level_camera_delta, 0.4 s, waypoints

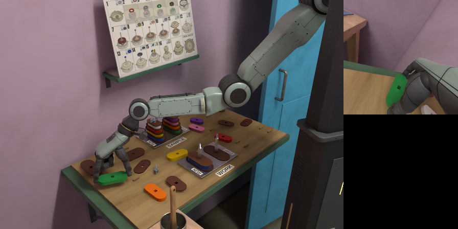R -228 723 919, 3 99 -10, -95 0 -30, 68, tips 20 -3 149, 19 115 151, 8 52 79, -13 50 71. Base. Camera 777, -1 46 89, 100 2 0

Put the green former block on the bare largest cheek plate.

R547470520500515501486t501524502i501478503m500501497r500501497 B500500500
